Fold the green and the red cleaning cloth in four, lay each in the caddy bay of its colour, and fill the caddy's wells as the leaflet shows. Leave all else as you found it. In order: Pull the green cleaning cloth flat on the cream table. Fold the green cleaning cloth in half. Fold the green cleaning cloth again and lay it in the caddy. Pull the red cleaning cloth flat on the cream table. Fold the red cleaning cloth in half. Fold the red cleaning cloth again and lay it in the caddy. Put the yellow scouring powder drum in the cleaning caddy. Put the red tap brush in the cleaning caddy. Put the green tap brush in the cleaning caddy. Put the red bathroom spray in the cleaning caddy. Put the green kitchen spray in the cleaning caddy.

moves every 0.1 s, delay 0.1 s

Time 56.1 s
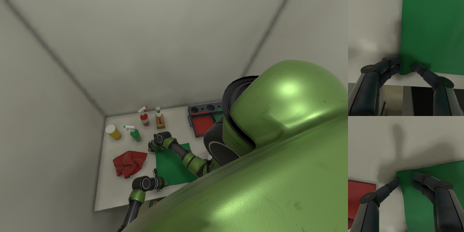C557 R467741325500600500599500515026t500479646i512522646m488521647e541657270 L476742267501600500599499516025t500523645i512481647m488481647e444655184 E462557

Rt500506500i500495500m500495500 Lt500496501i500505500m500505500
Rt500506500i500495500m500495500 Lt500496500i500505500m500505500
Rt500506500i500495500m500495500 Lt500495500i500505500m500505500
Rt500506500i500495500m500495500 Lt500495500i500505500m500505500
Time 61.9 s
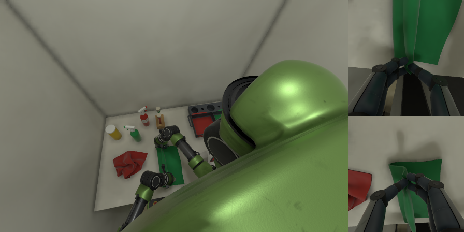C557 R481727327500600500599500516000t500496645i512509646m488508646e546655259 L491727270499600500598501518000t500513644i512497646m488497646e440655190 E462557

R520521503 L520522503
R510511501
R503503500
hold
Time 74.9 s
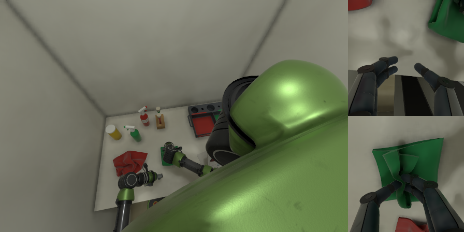C557 R492736316500600500515500401000t500483643i512498644m488499644e565651258 L469723272515599502593485532034t500526646i512475647m488475647e450654181 E462557

R501499500t500522489i500486491m500484490
Rt500506497i500506499m500505499
R500498500t500487502i500529503m500528502
Rt500479503i500535503m500534502
R500498499t500477504i500532502m500532502
R500498499t500489501i500517500m500517500
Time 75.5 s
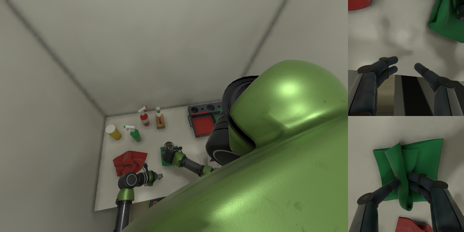C557 R492736316500600500515500401040t500469645i512526647m488526646e565651258 L470723272515599502593485532034t500526646i512475647m488475647e450654181 E462557

Ri500506500m500506500
R500496500
R500485500
R500473499
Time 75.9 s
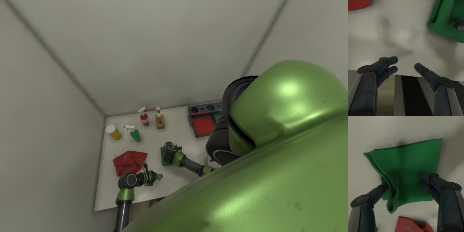C557 R492735316500600500515500401057t500462645i512536647m488536646e565651258 L470723272515599502593485532034t500526646i512475647m488475647e450654181 E462557

R501468493
R503472484
R506484469
R508494460500501500500
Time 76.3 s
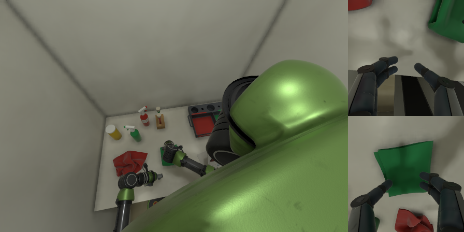C557 R492726315500600500515500401057t500463645i512536647m488536647e569650257 L470723272515599502593485532034t500526646i512475647m488475647e450654181 E462557

R507500466
R504501481
R501501493500500500500
hold
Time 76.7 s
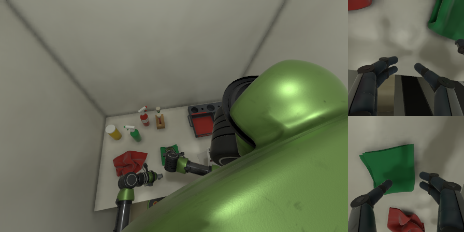C557 R494725304499600500514500401057t500463645i512536647m488536647e577647264 L469723272515599502593485532034t500526646i512475647m488475647e449654181 E462557

hold
hold
R499515498
R499529497500500499500
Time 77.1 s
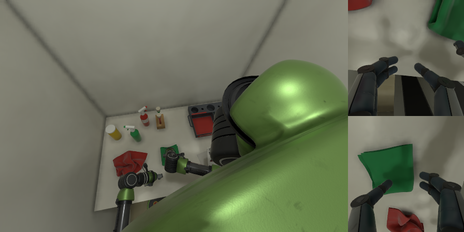C557 R494725304500600500514500401057t500463645i512536647m488536647e577647264 L470723272515599502593485532034t500526646i512475647m488475647e450654181 E462557

R499538496
R499536497
R499528499
R500520499
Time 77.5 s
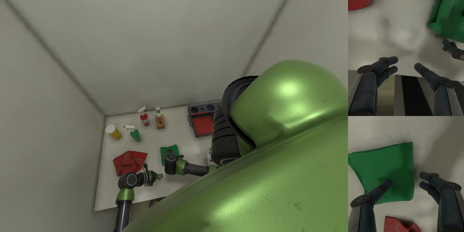C557 R494737303501600500514500401057t500463645i512536647m488536647e573649266 L469723272515599502593485532034t500526646i512475647m488475647e450654181 E462557

hold
hold
R500502500
hold
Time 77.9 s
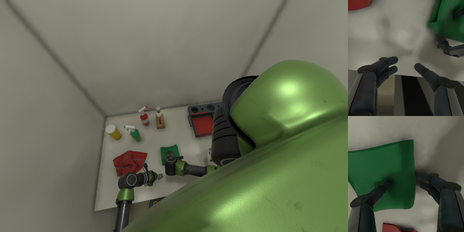C557 R494740303500600501514501401057t500463645i512536647m488536647e573649267 L469723272515599502593485532034t500526646i512475647m488475647e450654181 E462557

R500502500t500501501
hold
Rt500505501i500495500m500495500
Rt500505500
Rt500505500i500495500m500495500
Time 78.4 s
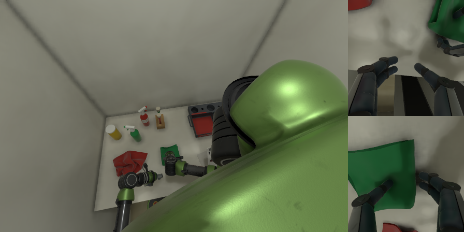C557 R494740303500600501514501401051t500465646i512533647m488533647e572649267 L469723272515599502593485532034t500526646i512475647m488475647e450654181 E462557

Rt500505500i500494500m500495500
Rt500505500i500494500m500495500
Rt500505500i500494500m500495500
Rt500505500i500494500m500495500
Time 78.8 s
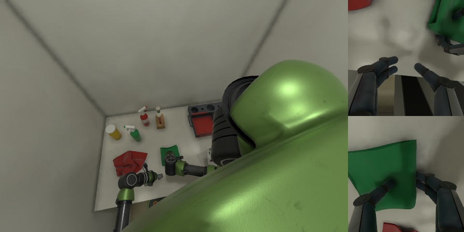C557 R494740303500600501514501401042t500468645i512527647m488528647e572649267 L469723272515599502593485532034t500526646i512475647m488475647e450654181 E462557

Rt500505500i500494500m500495500
Rt500505500i500494500m500495500
Rt500505500i500494500m500495500
Rt500505500i500494500m500495500
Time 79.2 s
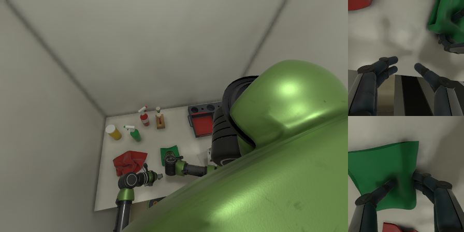C557 R494740303500600501514501401034t500471645i512521647m488523647e572649267 L469723272515599502593485532034t500526646i512475647m488475647e450654181 E462557

Rt500502500i500494499m500495500
Rt500499500i500494499m500495500
Rt500499500i500494500m500495500
Ri500495500m500495500
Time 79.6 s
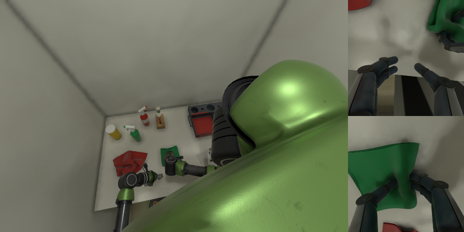C557 R494740303500600501514501401027t500472645i512515647m488517647e572649267 L469723272515599502593485532034t500526646i512475647m488475647e450654181 E462557

Ri500494500m500494500
Ri500494499m500494499
Ri500493499m500494499
Ri500493499m500494499
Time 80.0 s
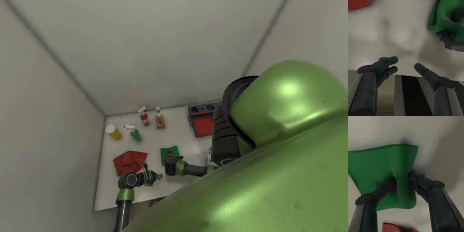C557 R494740303500600501514501401023t500471645i512511647m488512647e572649267 L469723272515599502593485532034t500526646i512475647m488475647e450654181 E462557

Rm500495500
Ri500494499m500495500
Ri500493499m500495500
Rm500494499
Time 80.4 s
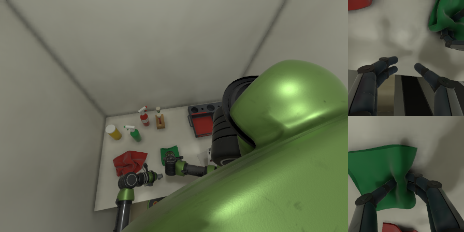C557 R494740303500600501514501401019t500471645i512507648m488507647e572649267 L469723272515599502593485532034t500526646i512475647m488475647e450654181 E462557

Ri500493499m500494499
Ri500496498m500498499
Rt500514497i500488494m500490495
Rt500526490i500479488m500481489
Rt500534485i500473484m500475485
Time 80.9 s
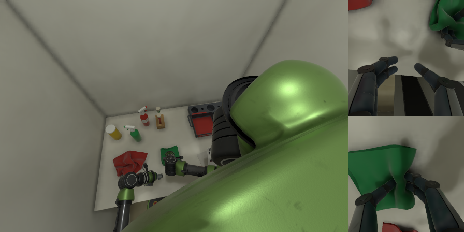C557 R494740303500600501514501401013t500473645i512503647m488503646e572649267 L469723272515599502593485532034t500526646i512475647m488475647e450654181 E462557

R501495500
R500482501m500479487
R500466504i500477486
R498452510
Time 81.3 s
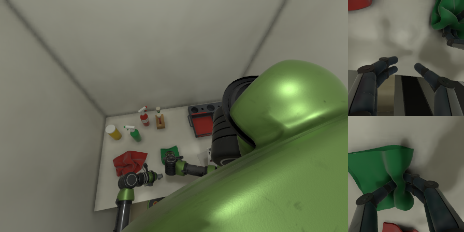C557 R494737303500600501514500401009t500475644i512501646m488501645e574649266 L470723272515599502593485532034t500526646i512475647m488475647e450654181 E462557

R498443515
R497439520
R497437522
R497438523
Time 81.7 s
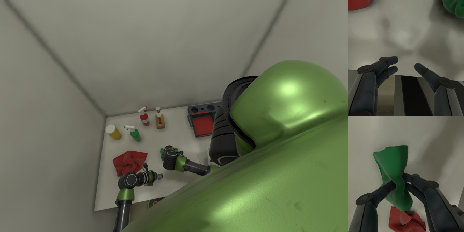C557 R493719308500600500514500401009t500475644i512501646m488501645e574648260 L469723272515599502593485532034t500526646i512475647m488475647e450654181 E462557

R497448519500499500500
R498468512
R499486505
hold
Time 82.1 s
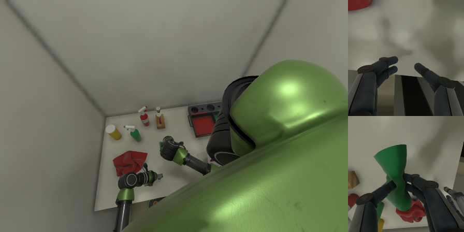C557 R492704314500600500515500401009t500475644i512501646m488501645e571648257 L470723272515599502593485532034t500526646i512475647m488475647e450654181 E462557

hold
hold
hold
R518495517498508498500
